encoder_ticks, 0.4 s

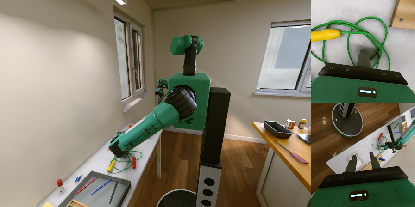R joints 109 102 -113 122 -64 81 -145, 355 -423 1204, -6 53 -85, 30 82 49, 40. L joints 50 9 -89 63 -124 69 56, 559 0 815, -1 0 -100, -8 -100 0, 0. Torso joints 863. Base. Camera 20 804 1606, 28 -91 -31, -96 -29 -1
3293,3207,759,3439,1316,2969,395,40,2618,2148,1037,2769,633,2833,2687,0,863,0,0,2048

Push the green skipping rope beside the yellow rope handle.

3293,3207,758,3438,1316,2969,395,40,2615,2152,1033,2771,625,2826,2691,40,863,0,0,2048
